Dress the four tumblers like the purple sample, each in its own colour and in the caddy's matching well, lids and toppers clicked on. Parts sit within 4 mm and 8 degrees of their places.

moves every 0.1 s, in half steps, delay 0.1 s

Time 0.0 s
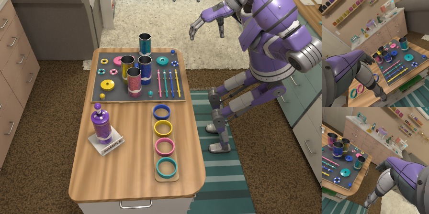C550 R535639539500600500400500501096t515488623i521606624m504606625r487607622e564614611 L548632454500600500600500499096t515512623i521394624m504394625r487393622e623620413

hold
R500494500e494502498 L500494500
R503480499e487500494 L503482499e508480503
R503464499e485490490 L503464499e511462505
R503450499501500503500e488480489 L503450499501500503500e513448506
R500444500e492470490 L502444501e512442508
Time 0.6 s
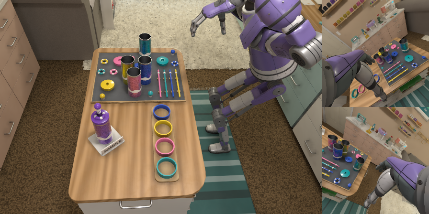C550 R535631539499600500400499501096t515488623i521606624m504606625r487607622e562611609 L548624454499600500600501499096t515512623i521394624m504394625r487393622e625613414

R500448500e497466493 L502448501e510444507
R500456500e499466494 L500456500e508448506
R501458498e501466496 L500458500e509448504
R500458500e502466497 L500458500e509448504
R499462502e503468499 L498462499e508450503
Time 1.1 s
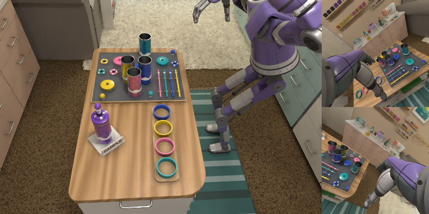C550 R536619539499600500400499501096t515488623i521606624m504606625r487607622e562602607 L549612454499600500600501499096t515512623i521394624m504394625r487393622e628599415

R497474501499500497500e502474501 L496474499e507452500
R496494499e497490501 L494492501499500497500e501470498
R496504499 L496502499e498488499
hold
hold
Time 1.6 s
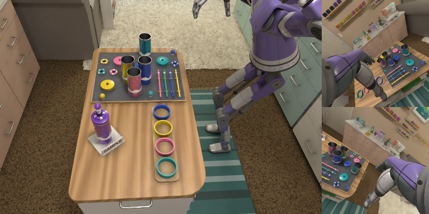C550 R535616539500600500400500501096t515488623i521606624m504606625r487607622e561600607 L548609454500600500600500499096t515512623i521394624m504394625r487393622e629592415

hold
hold
B500501500
B501504501
B503507502
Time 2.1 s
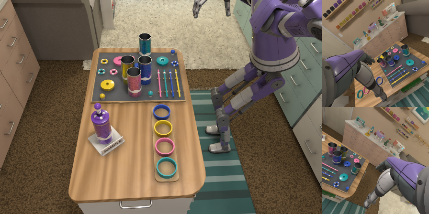C550 R535616539500600500400500501096t515488623i521606624m504606625r487607622e561599607 L548609454500600500600500499096t515512623i521394624m504394625r487393622e629592414

B504511504
B504514505
B505517505
B506519506
B507522507
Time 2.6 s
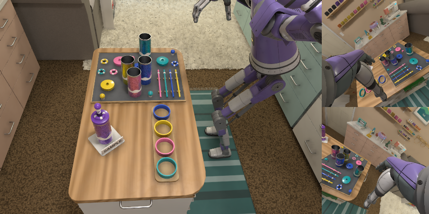C550 R532616529500600500400500499096t515488623i521606624m504606625r487607622e557599598 L547609444500600500600500501096t515512623i521394624m504394625r487393622e628592407

B508525508
B509528508
B509530509
B510533510
B510534511
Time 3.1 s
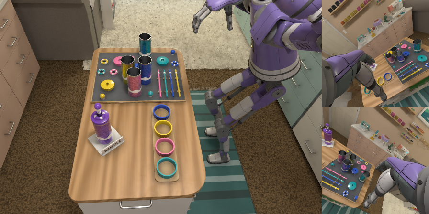C550 R528616511500600500400500496096t515488623i521606624m504606625r487607622e551599580 L545609426500600500600500504096t515512623i521394624m504394625r487393622e627592391

B511535511
B511537512
B512538512
B512539512
B512540512
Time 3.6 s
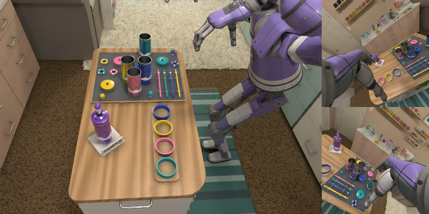C550 R522616486500600500400500492096t515488623i521606624m504606625r487607622e543599557 L543609403500600500600500508096t515512623i521394624m504394625r487393622e627592371

B512541513
B512540513
B513540513
B513540512
B513540513
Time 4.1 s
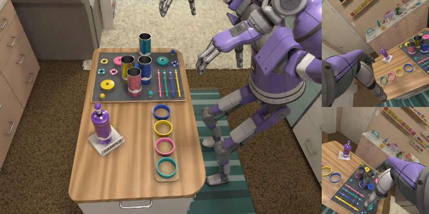C550 R518616459500600500401500487096t515488623i521606624m504606625r487607622e535599530 L543609377500600500599500513096t515512623i521394624m504394625r487393622e628592349

B512539512
B511539512
B511537511
B511536511
B511534511
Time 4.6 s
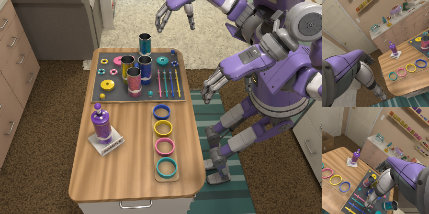C550 R515616434500600500401500483096t515488623i521606624m504606625r487607622e529599506 L544609352500600500599500517096t515512623i521394624m504394625r487393622e630592329

B510531510
B509529509
B508527508
B507525508
B507523508
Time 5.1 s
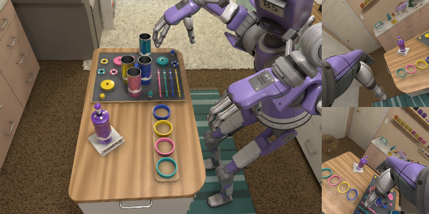C550 R514616414500600500402500480096t515488623i521606624m504606625r487607622e525599487 L545609334500600500598500520096t515512623i521394624m504394625r487393622e632592313

B506519506
B505516505
R499500504 B504513504
B503510503
B502507502
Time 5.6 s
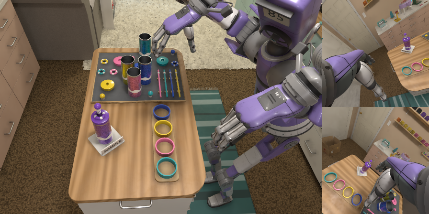C550 R513616404500600500402500478096t515488623i521606624m504606625r487607622e523599477 L546609324500600500598500522096t515512623i521394624m504394625r487393622e633592305

B502504501
hold
hold
hold
hold
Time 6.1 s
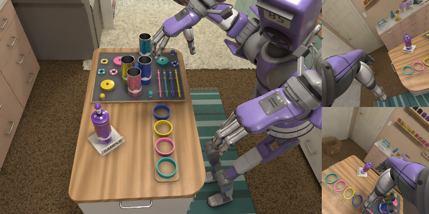C550 R513616403500600500403500478096t515488623i521606624m504606625r487607622e523599475 L545609323500600500597500522096t515512623i521394624m504394625r487393622e633592304

hold
hold
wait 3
R501500498498500499500
R503504495495500497500
R507508493491500492500e500504507
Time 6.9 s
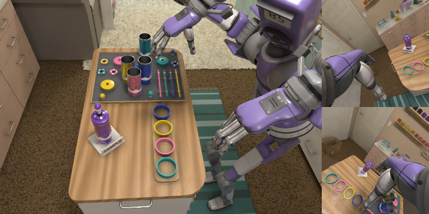C550 R513616402500600499403500478096t515488623i521606624m504606625r487607622e522600475 L546609323500600500597500522096t515512623i521394624m504394625r487393622e633592304

R512510489487500487500e503500514
R520510485481500482500e502504518
R527512482475500476500e502508523
R532514478471502468500e501512527
R538510475465504462500e503512531
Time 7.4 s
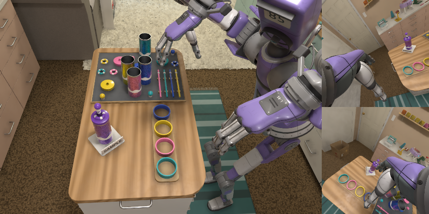C550 R519619398516597483404512477096t515488623i521606624m504606625r487607622e523601480 L546609323500600500597500522096t515512623i521394624m504394625r487393622e633592304

R547506474461508454500e504516534
R552496473459512446500e504518537
R556484475458516438500e508516539
R557472476453518430500e510520546
R552456480453522423500e511524548
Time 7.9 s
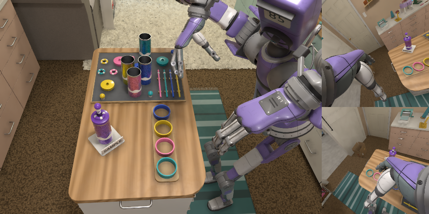C550 R533617389553567448416548476096t515488623i521606624m504606625r487607622e524606491 L545609323500600500597500522096t515512623i521394624m504394625r487393622e633592304

R544440484454528411500e514524548
R530424491452530403500e517526550
R513412499452534393500e521530555
R489404509455534388500e524528554
R461404522456536379500e526530554
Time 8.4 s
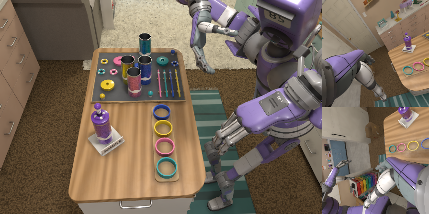C550 R541592386553476418477588459096t515488623i521606624m504606625r487607622e529612504 L545609323500600500597500522096t515512623i521394624m504394625r487393622e633592304

R433410535456536372500e532526553
R409424549456536369500
R383444566454538365500
R368470582452538367500
R355498597449538369500
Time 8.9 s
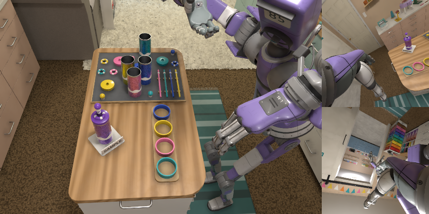C550 R516573398471432433543553427096t515488623i521606624m504606625r487607622e538619517 L545609323500600500597500522096t515512623i521394624m504394625r487393622e633592304

R349524617444542373500
R351550636443548380500
R363572649442552389500
R384592661441556395500
R408610669438560398500
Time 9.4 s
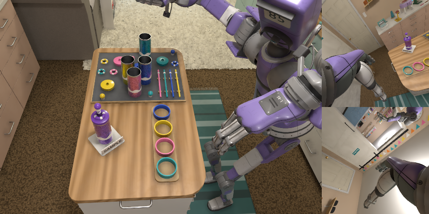C550 R475587435401490487516463408096t515488623i521606624m504606625r487607622e550625528 L546609323500600500597500522096t515512623i521394624m504394625r487393622e633592304

R442622661442560408500
R472628650447558414500
R498630643449560418500
R520622634454560425500
R535612627458560430500
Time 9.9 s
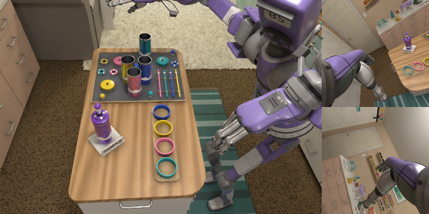C550 R467626480435573521427448455096t515488623i521606624m504606625r487607622e562629534 L545609323500600500597500522096t515512623i521394624m504394625r487393622e633592304

R544596621461558435500
R545574615464554442500
R539552606468548452500
R533534587472538462500
R528522569477528473500
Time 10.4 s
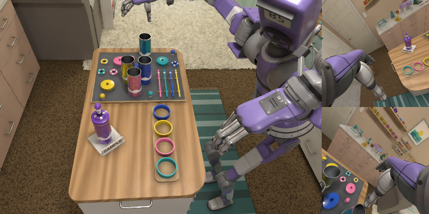C550 R479644506483598513402483504096t515488623i521606624m504606625r487607622e570630537 L546609323500600500597500522096t515512623i521394624m504394625r487393622e633592304

R521512551483520482500
R516508537487516487500
R512506525491512489500
R507504514494506494500
R503502507
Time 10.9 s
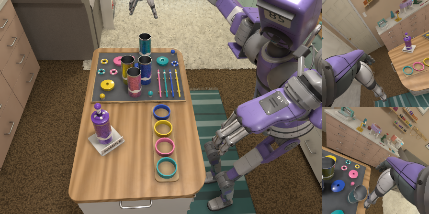C550 R485648517500600500402500521096t515488623i521606624m504606625r487607622e572630538 L545609323500600500597500522096t515512623i521394624m504394625r487393622e633592304

R501500503
hold
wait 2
Ri501500500r500495501
Rm501500500r500472499
Ri502500500m502500500r501440477
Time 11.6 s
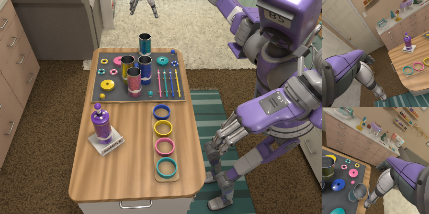C550 R485648517500600500402500521096t515488623i522606624m504606625r487603622e573630538 L545609323500600500597500522096t515512623i521394624m504394625r487393622e633592304

Rr502443452
Rr506469448
Rr502494473
Rr500498492
Rr500500496
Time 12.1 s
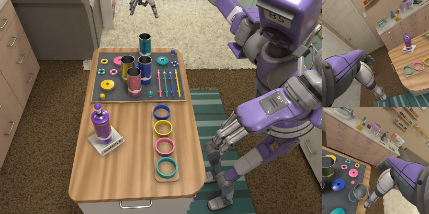C550 R485648517500600500402500521096t515488623i523606624m506606625r490540570e573630538 L545609323500600500597500522096t515512623i521394624m504394625r487393622e633592304

R500498500500496500500t500504501i500493501m500496500 L492500497501502503500
R498496499500488500500t500505501i500492501m500495500 L470498492504510508500
R498504499500478500500t500504501i501493501m500495500 L451502486508518513500
R498534499501470498500t500506500m500495500 L442518483510526517500
R500566500500470500500t500503501i500499500m500499500 L449538483511530519500
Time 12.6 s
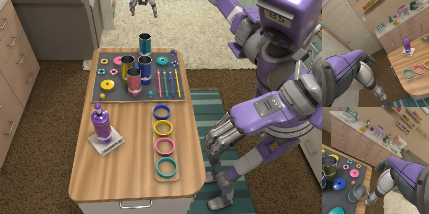C550 R485650517500600500400500507090t515494624i524597626m506600625r490540566e574631538 L537610321492600505599507511096t515512623i521394624m504394625r487393622e629596301

R502584501498478499500t500513502i499494501m500494501r500500499 L465562484513530521500
R502580501498488499500t500501500i500501500m500499500r499500500 L485580487513528521500
R500564500500494500500t500511501i500496501m500494500r500500499 L498598492511528519500
R501540498t500518500i500492501m500491500r500500497 L509606497509528518500e468716476
R500518500t500495499i500502499m501501500r500500501 L523608498510526517500e468724508
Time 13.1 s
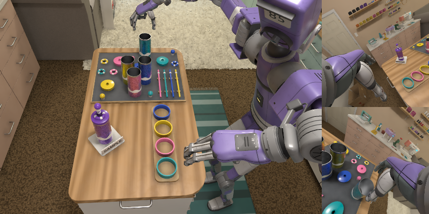C550 R485667517500600500400500495075t515504626i524593627m506595626r490540565e580631539 L532629319479596518597523488096t515512623i521394624m504394625r487393622e624636290

L534608496510522514500
L537602499507518512500
Rt500495499 L536586500506516509500
R500500500 L529566500506512506500
L520542499503508502500
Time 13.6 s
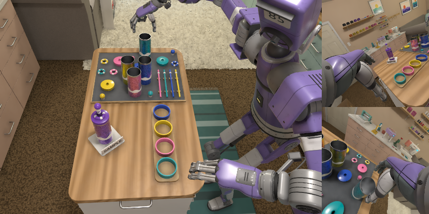C550 R485668517500600500400500495085t515497624i524597625m507597626r490540566e580632539 L540654319471591530589537474096t515512623i521394624m504394625r487393622e624675303

L510522499
hold
hold
R502520497t500501500i500498500m500499500
R506540494t500505500i500495500m500495500
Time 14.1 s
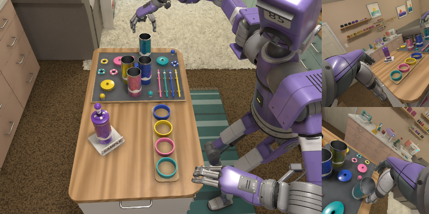C550 R485669517500600500400500495085t515497624i524597625m507597626r490540566e580632539 L542658319471591531588537472096t515512623i521394624m504394625r487393622e625677304

R505550496i500495500
R503552499t500505500i500495500m500495500
R500544500t500505500i500495500m500495500
R501538498t500505500i500494500m500495500
R500522500t500505500i500495500m500495500
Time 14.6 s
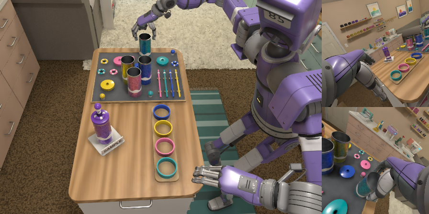C550 R485681516500600500400500495070t515504624i524588625m507589626r490540566e581632540 L542658319471591531589537472096t515512623i521394624m504394625r487393622e625677304

R500508500t500504500i500495500m500495500
Rt500504500i500495500m500495500
Rt500504500i500495500m500495500
Rt500499500i500499500m500495500
Rt500499500m500498500
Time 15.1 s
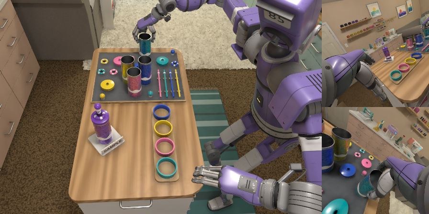C550 R486683516500600500400500495059t515508624i524582625m507582626r490540566e581632540 L542658319471591531589537472096t515512623i521394624m504394625r487393622e625677304

Rt500509500i500496500m500497499r500500499
Rt501519498i499492499m500494498r500500497
Rt501524497i499489499m499490498
Rr500500497
Rt501523497i499487499m500488498r500500497
hold
